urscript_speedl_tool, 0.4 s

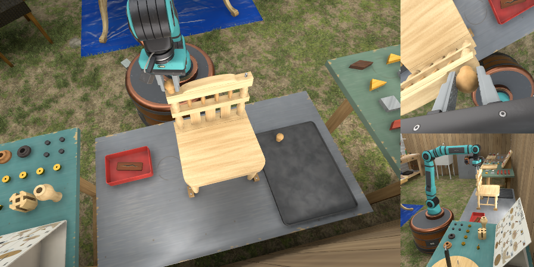R -117 533 436, 0 100 0, -100 0 8, 30. Base. Camera 970, -5 88 46, 100 6 0

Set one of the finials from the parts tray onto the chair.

speedl(in_tool([0.000, -0.002, 0.004, 0.00, 0.00, 0.00]), a=5)
rq_move(192)
set_base([0.000, 0.000, 0.000])
